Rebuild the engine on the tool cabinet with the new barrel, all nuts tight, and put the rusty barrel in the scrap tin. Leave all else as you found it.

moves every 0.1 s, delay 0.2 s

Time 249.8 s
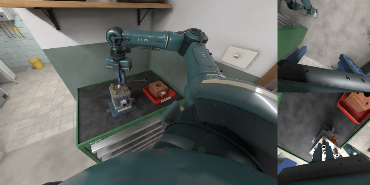C542 R476572352499600501590501457012e550523345 L368548207501600499430500428110e404502142 E454542

R500503499500556500500e501496499
R500503499500549500510
R500502499500509500508
R500501500500465500500
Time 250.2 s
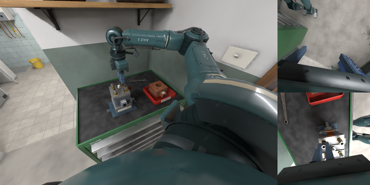C542 R476572352499600501540501408013e550523345 L368548207501600500430500428110e404502142 E454542

R500500500500444500500
R500500500500439500500
R500499500500439500500e500500500
R500500500500440500500
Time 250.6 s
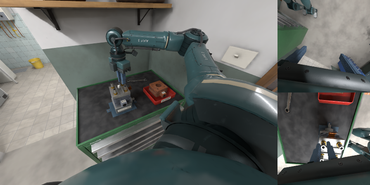C542 R476572352499600501578501437020e550524345 L368548207501600500430500428110e404502142 E454542

R499500500500440500500
R500500500500440500500
R500499501500440500500e500500500
R500500500500440500500
